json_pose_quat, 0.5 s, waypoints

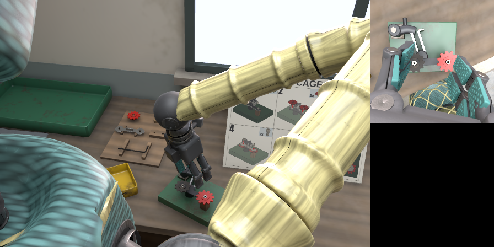R 561 -154 142, 16 -19 -97, -67 -74 3, 64. Camera -182 -251 897, 77 12 -62, 15 -99 -1
{"arm": {"position": [0.561, -0.154, 0.142], "rotation": [0.058, 0.926, -0.356, 0.111], "gripper": 0.064}}

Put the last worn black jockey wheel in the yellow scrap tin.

{"arm": {"position": [0.570, -0.133, 0.143], "rotation": [0.122, 0.770, -0.609, 0.145]}}
